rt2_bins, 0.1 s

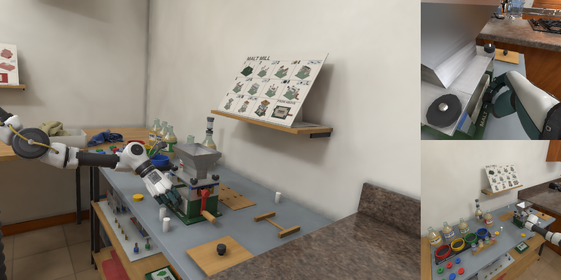R 551 -614 44, 52 -15 -84, -26 -97 1, 19, tips 15 30 124, 24 64 125, 6 64 125, -10 41 58, -21 40 53. Base. Camera -49 -1251 471, 75 62 -22, 65 -75 8

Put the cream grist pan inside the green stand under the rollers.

0 128 128 128 128 128 128 201 128 125 128 128 130 127 129 130 128 128 128 128 128 128 128 128 128 128
